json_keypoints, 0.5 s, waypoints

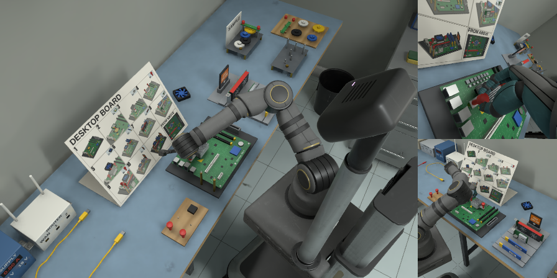R 447 188 75, 0 1 -100, 65 -76 0, 11, tips 4 26 103, 20 47 104, 9 53 106. Base. Camera -167 651 1157, 45 -41 -79, -67 -74 0
{"arm": {"points": [446.7, 187.1, 195.2, 437.2, 199.7, 75.3, 457.1, 176.3, 75.2], "thumb": [4.4, 26.5, 103.2], "index": [20.0, 46.8, 104.1], "middle": [9.4, 52.8, 105.7]}, "base": [0.0, 0.0, 0.000]}

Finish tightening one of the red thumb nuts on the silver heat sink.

{"arm": {"points": [445.5, 188.2, 195.5, 439.3, 196.3, 75.5, 451.2, 179.9, 75.5], "thumb": [22.8, 54.5, 90.7], "index": [17.3, 35.8, 99.4], "middle": [4.0, 35.7, 97.5]}, "base": [0.0, 0.1, 0.000]}
